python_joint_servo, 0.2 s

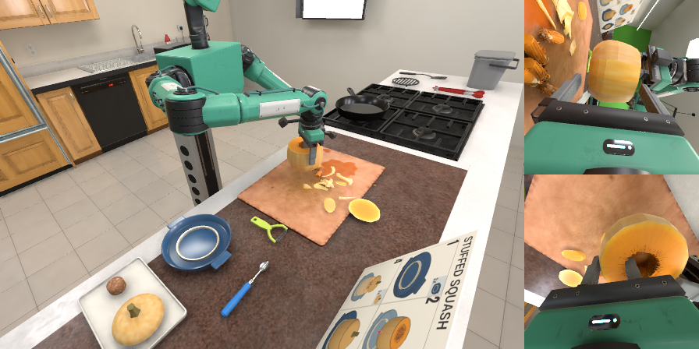R joints 98 33 -101 93 96 -83 15, 628 -148 131, 1 0 -100, -70 72 -1, 42. L joints 42 31 -59 102 116 -21 -154, 582 -63 120, 24 -97 -1, 1 -1 100, 110. Torso joints 691. Base. Camera 905 -860 618, -45 67 -59, 85 52 -6
right.servo_j([1.715, 0.580, -1.759, 1.627, 1.669, -1.449, 0.258])
right.gripper.move(0.042)
left.servo_j([0.729, 0.533, -1.029, 1.782, 2.024, -0.369, -2.681])
left.gripper.move(0.110)
torso.move(0.691)
base.move(0.000, 0.000, 0.000)

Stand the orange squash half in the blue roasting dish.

right.servo_j([1.715, 0.688, -1.760, 1.660, 1.669, -1.452, 0.186])
right.gripper.move(0.033)
left.servo_j([0.687, 0.593, -0.983, 1.826, 2.063, -0.401, -2.722])
torso.move(0.692)
